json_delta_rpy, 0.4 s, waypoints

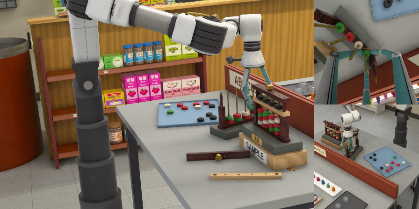R 590 -110 934, 0 0 -100, 83 56 0, 30, tips 0 -23 199, 18 11 199, -18 10 199. Base. Camera -76 -1769 1468, 18 95 -28, 98 -20 -8

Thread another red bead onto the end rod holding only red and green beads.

{"arm": {"position": {"x": -1.7, "y": 9.2, "z": 104.4}, "rotation": {"roll": 0.0, "pitch": -0.1, "yaw": 0.5}, "grip": 0.24, "thumb": {"thumb_x": 0.0, "thumb_y": -5.0, "thumb_z": 0.0}, "index": {"index_x": 5.9, "index_y": 2.5, "index_z": 0.1}, "middle": {"middle_x": -6.1, "middle_y": 3.5, "middle_z": 0.0}}, "base": {"forward": 0.0, "left": 0.1, "turn_left": 0.0}}
